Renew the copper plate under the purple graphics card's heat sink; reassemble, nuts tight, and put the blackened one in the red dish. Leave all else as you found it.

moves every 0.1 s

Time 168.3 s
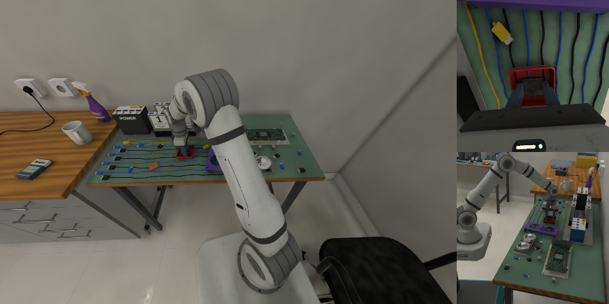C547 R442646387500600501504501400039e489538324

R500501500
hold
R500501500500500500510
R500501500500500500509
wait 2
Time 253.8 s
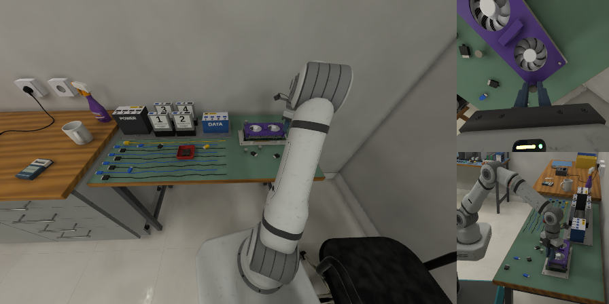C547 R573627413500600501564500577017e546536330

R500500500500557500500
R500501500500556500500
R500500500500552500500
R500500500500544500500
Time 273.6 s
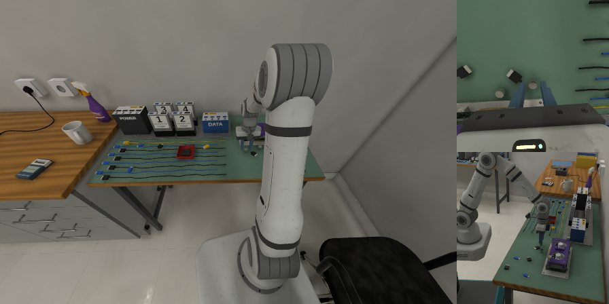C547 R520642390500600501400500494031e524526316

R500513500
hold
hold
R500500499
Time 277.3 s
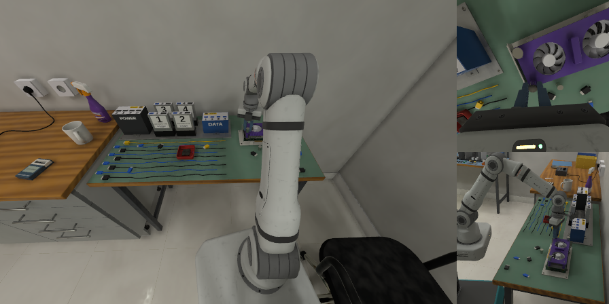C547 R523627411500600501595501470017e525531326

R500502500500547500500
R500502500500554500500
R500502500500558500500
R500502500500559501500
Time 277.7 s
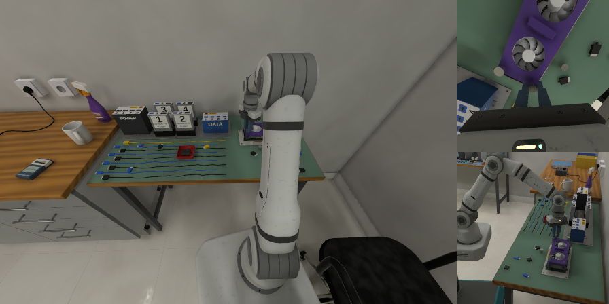C547 R522627411500600501549501413017e525531326

R500502500500559501500
R500502499500559500500
R500502499500559500500
R500502499500559501500
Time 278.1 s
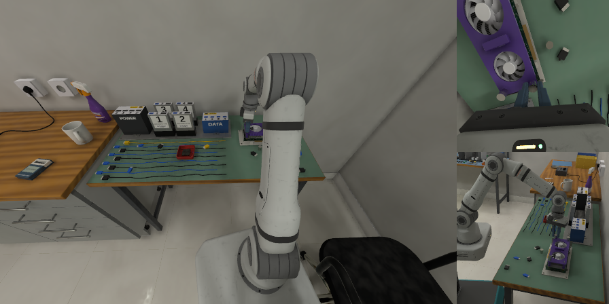C547 R522627411500600501470501405017e525531326

R500502499500559501500
R500502499500559501500
R500502499500559500500
R500502499500559500500
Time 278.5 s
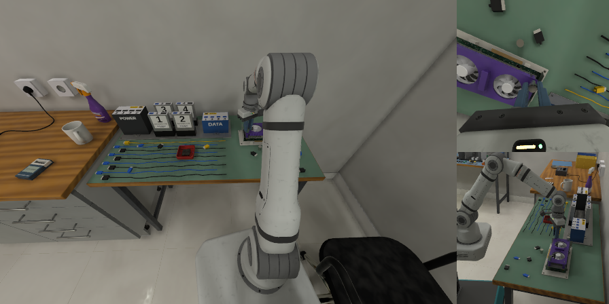C547 R522627411500600501410501457017e525531326

R500502499500559501500
R500502499500559501500
R500502499499559501500
R500502499499558501500
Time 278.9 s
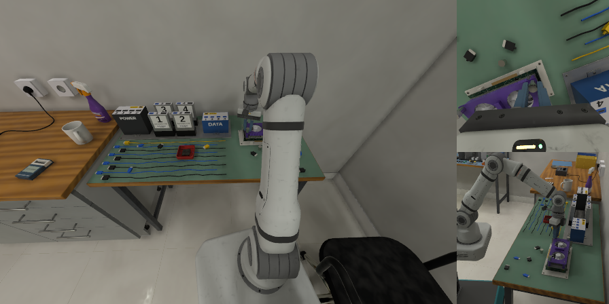C547 R523627411500600501407500536017e525531326

R500502499500558501500
R500502499500559501500
R500502499500559501500
R500502499500559501500
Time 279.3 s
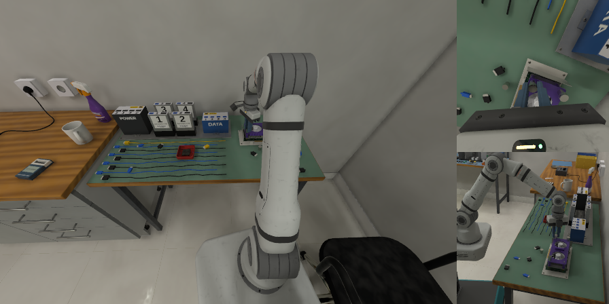C547 R523627411500600501462499593017e525531326

R499502499500559501500
R499502499500559501500
R499502499500559501500
R499502499500559501500
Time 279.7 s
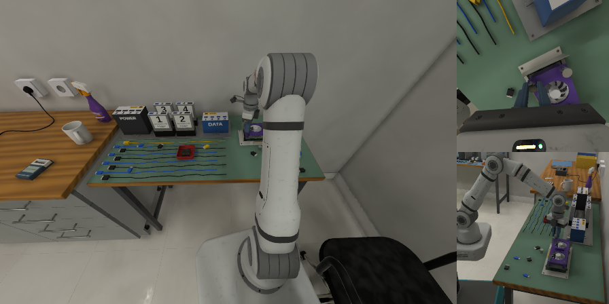C547 R523627411500600501542499591017e525531326

R500502499500559501500
R500502499500558501500
R500502500500553500500
R500502500500544500500
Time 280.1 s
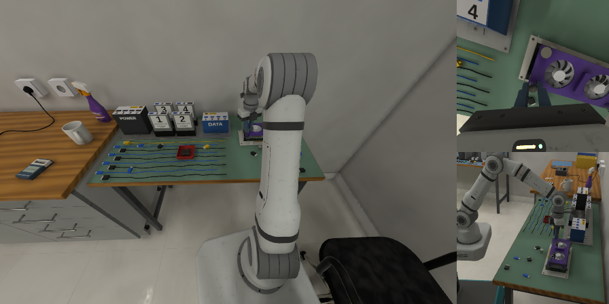C547 R523627411500600501593500536017e525531326

R500502500500527500500
R500502500500512500500
hold
hold
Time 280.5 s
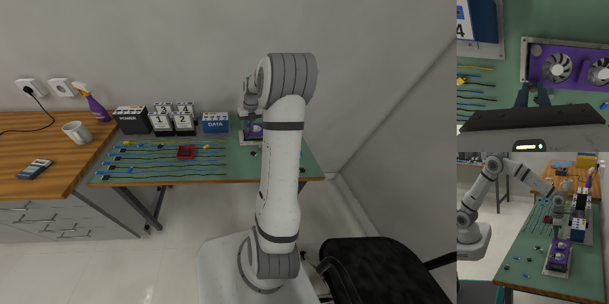C547 R523627411500600501598500521017e525531326

R500502500500499500510
R500502500500496500509
R500502500500482500500
R500500500500467500500
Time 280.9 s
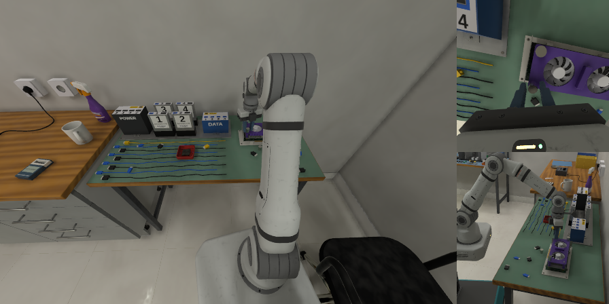C547 R523628411500600501593500538026e525531326

R500499500500454500500
R500499500500447500500
R500500500500443500500
R500499500500442500500
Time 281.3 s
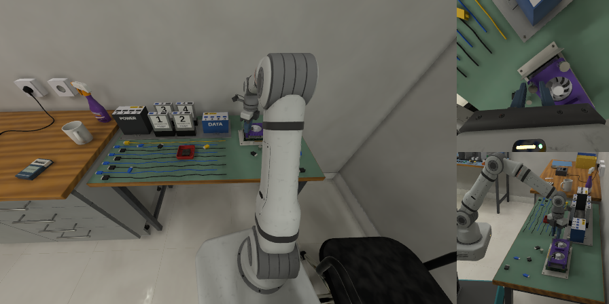C547 R523628411500600501542499591026e525531326

R500499500500442500500
R500500500500442499500
R500500500500442499500
R500500500500442500500
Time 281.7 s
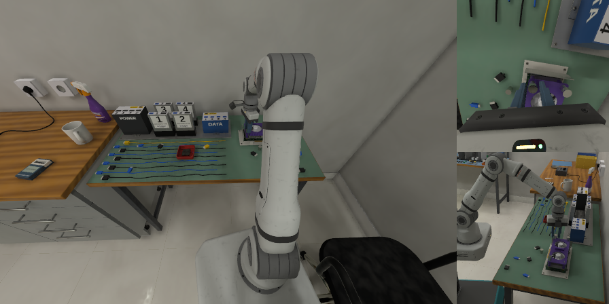C547 R522628411500600501462499592026e525531326

R500500500500443500500
R500500500500443500500
R500499500500442500500
R500499500500442500500
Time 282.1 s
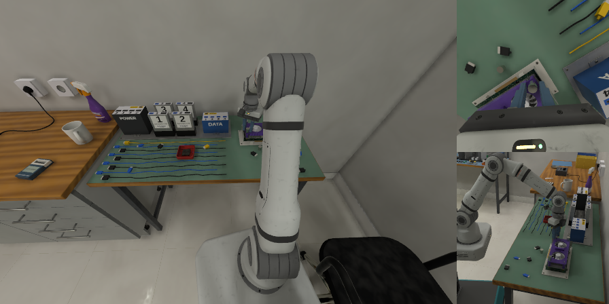C547 R523627411499600501406499535026e525531326

R500500500500442499500
R500500500500442499500
R500500500500442500500
R500499500500443500500
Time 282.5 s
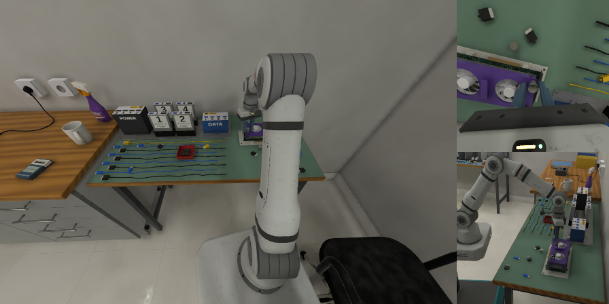C547 R522628411500600501411500455026e525531326

R500499499500443500500
R500500499500442500500
R500500500500442500500
R500500500500442499500
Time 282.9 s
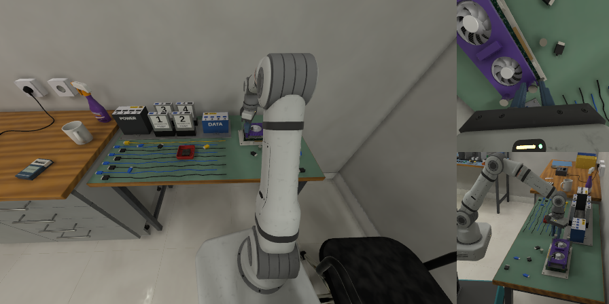C547 R522627411499600500472500404026e525531326

R500499500501442499500
R500500500500443500500
R500500500500449500500
R500500500500457500500
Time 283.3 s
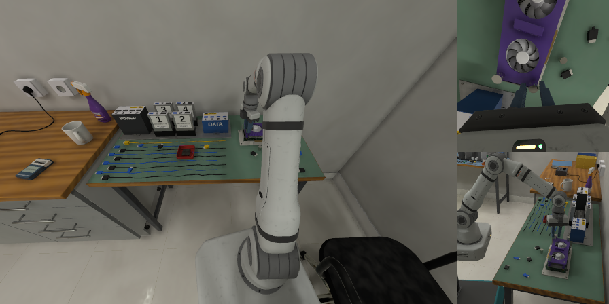C547 R522628411500600501546501411026e525531326

R500499500500474500500
R500499500500490500500
hold
hold
R501500499500501500474
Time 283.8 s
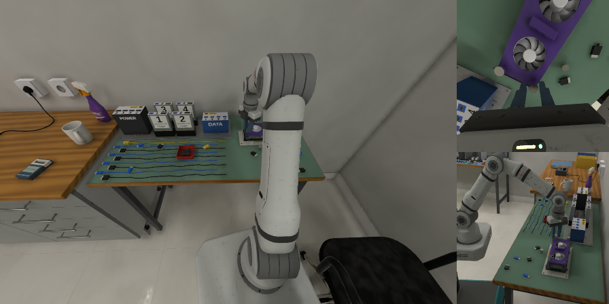C547 R522627411500600501559501420026e525531326

R501500499500505500500
R500500500500519500500
R500499500500534500500
R500500500500546500500
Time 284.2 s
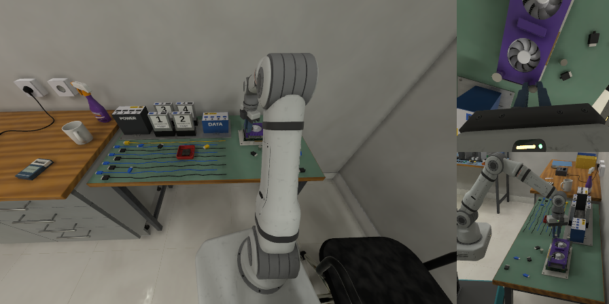C547 R523627411500600501538501407017e525531326

R500500500500554500500
R500500500500557500500
R500500500500558500500
R500500500500558500500
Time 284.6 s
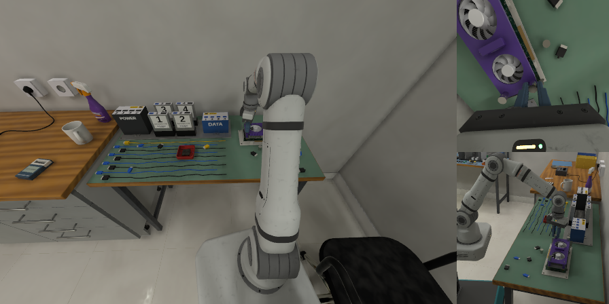C547 R523627411500600500461500408017e525531326

R500500500500558501500
R500500500500557501500
R500500500500557500500
R500500500500558500500
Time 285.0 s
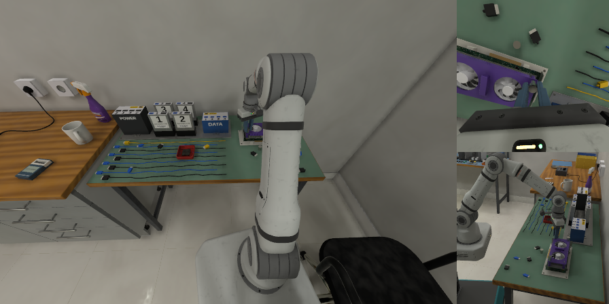C547 R523627411500600500406500465017e525531326

R500500500500558500500
R500500500500558500500
R500500500500558500500
R500500500500558500500
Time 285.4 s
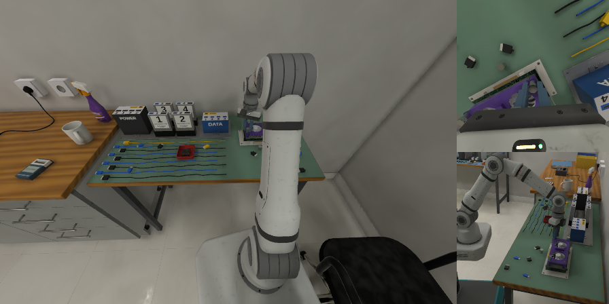C547 R523627411500600500411500546017e525531326

R500500500501558500500
R500500500501558500500
R500500500500558501500
R500500500500557501500
